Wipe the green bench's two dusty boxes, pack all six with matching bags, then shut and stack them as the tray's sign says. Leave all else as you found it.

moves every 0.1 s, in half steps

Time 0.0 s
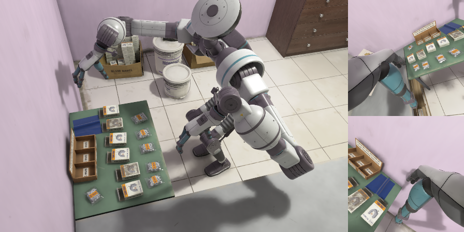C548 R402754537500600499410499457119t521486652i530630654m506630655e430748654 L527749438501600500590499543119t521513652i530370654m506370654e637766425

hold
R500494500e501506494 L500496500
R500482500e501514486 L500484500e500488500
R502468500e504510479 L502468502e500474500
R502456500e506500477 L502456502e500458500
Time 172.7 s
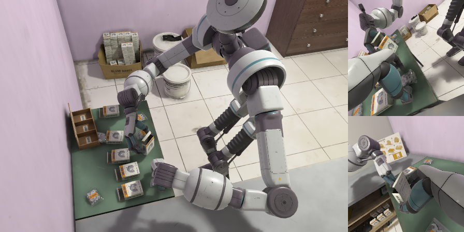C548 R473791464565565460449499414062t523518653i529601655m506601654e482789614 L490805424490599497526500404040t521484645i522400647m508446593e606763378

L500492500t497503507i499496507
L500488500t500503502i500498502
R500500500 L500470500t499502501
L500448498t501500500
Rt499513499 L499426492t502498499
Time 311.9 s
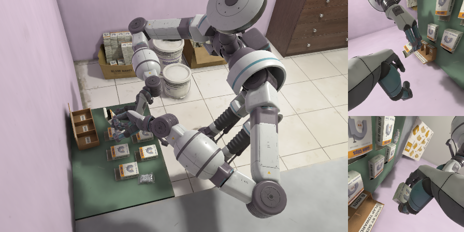C548 R438765480406517470530500405062t522516653i530598655m506598655e457740632 L440742445410533472527492404021t524471633i525413635m509445593e582739368

L474510570
L486510545
hold
hold
hold
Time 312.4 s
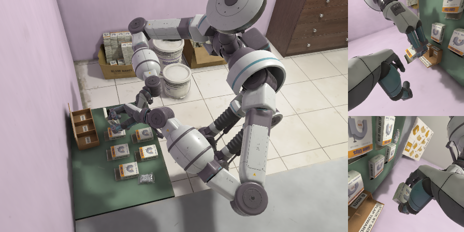C548 R438765480406517470530500405062t522516653i530598655m506598655e457740632 L437743455409531472527492404021t524471633i525413635m509445593e573748372

hold
R492500524 L523522483505500483500t500504500i499497500
R487500547 L551542466509502464500t500507503i499493503
R485498562 L576558449513504449500t496510510i498491509
R488498555e528478560 L587570443515506438500t496510514i497490513
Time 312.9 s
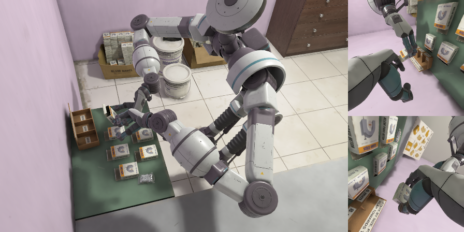C548 R436765487406517470530500405062t522516653i530598655m506598655e461739640 L445751450417550475524491403031t523477637i524406639m509445593e580738368

R492500534e515480538 L590578436516506432500t496508513i498492512
Re505492515 L588582437518506432500t500503507
L585584435518506432500t501503503
R498500498 L585584435517506430500t501503501
L588582437517506430500t500501500
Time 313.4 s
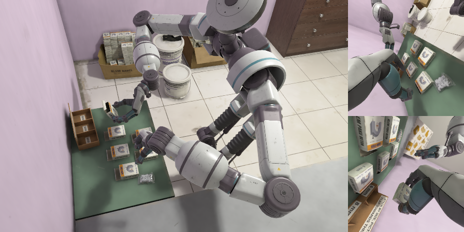C548 R435765491406517470531500405062t522516653i530598655m506598655e463736645 L469772434456589489514494401044t521486650i522397651m509445593e592728364

L585582441516506432500t501499500
L574574448513506441500t499499500
L559560458511504451500
L534536475507502470500
L515514491
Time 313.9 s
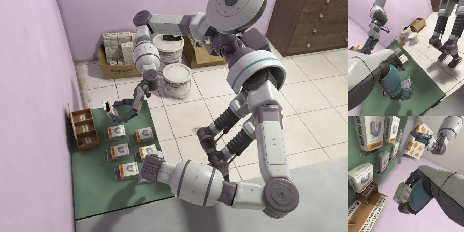C548 R435765491406517470530500405062t522516653i530598655m506598655e463736645 L487789423498600501509501400044t520486650i522398651m509445593e593730365

hold
hold
hold
R507500474 L500538500
R513500451 L500572500
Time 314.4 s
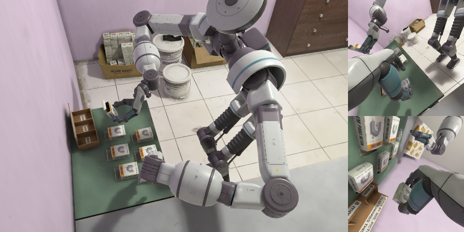C548 R435765490406517470530500405062t522516653i530598655m506598655e462737643 L488791423499600500509500400044t520486650i522398651m509445593e592731365

R516502436 L502584500500500498500e497520505
R514500442 L500564498t502500499i500502497
R510500466 L500536500t502497495i500503495
R506500489 L500516502t501498501i500503500m500500499
Lt500500499i500500498m500501500
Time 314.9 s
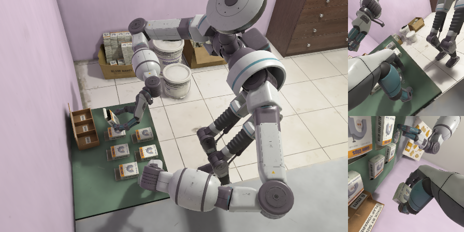C548 R438765479406517470530500405062t522516653i530598655m506598655e457741631 L488805423500600500509500400040t522484648i522401648m509445593e591735366

L500502502t501497493i501503493m500500501
L500506500t502495490m500500501
L500508500t502496491i502504492
L500510500t501496491i501504493
L500510500t500499500i500501500m500500499
